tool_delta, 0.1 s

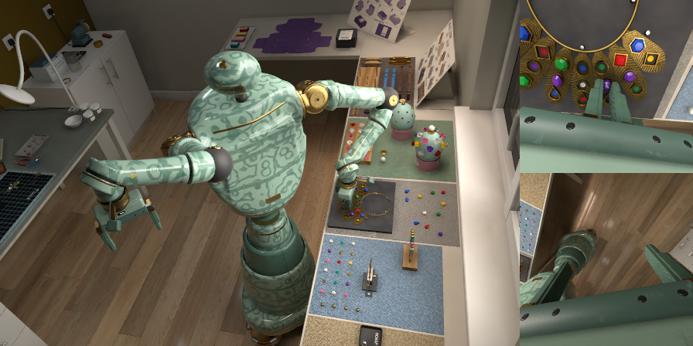R -452 812 695, 0 100 0, -90 0 -44, 110. L 137 1360 1201, 0 100 0, -38 0 -92, 11. Base. Camera 1397, -11 68 72, 99 16 0

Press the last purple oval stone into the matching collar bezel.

R500500500 L499500506500499500489 B500500500
